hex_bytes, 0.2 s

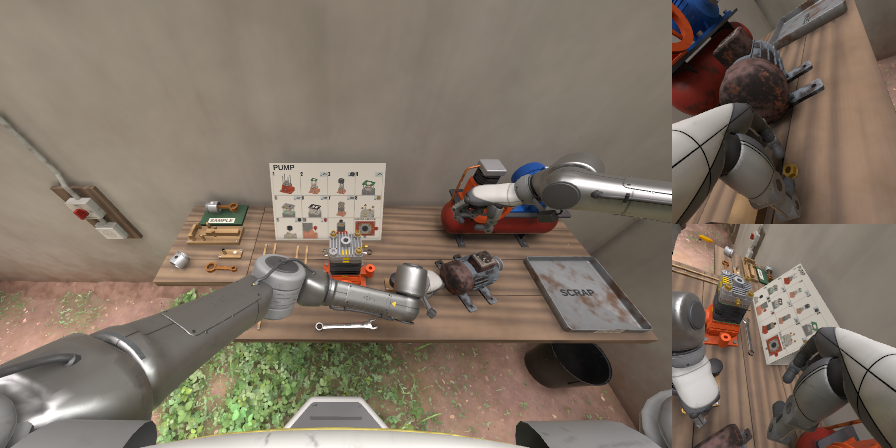R 353 493 425, 0 100 0, -79 0 62, 14, tips 16 30 122, 17 72 124, 7 47 80, -11 43 71. L 289 768 346, 0 100 0, -85 0 -53, 15, tips 16 -29 122, 18 -73 123, 7 -47 80, -11 -43 71. Base. Head 0 49. Camera 781, 0 75 66, 100 0 0

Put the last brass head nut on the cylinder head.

800800800800800800DF48008008008008008008008008008008008008068008597F68087F0DCA800800800800800800800800800800800800800800800800800
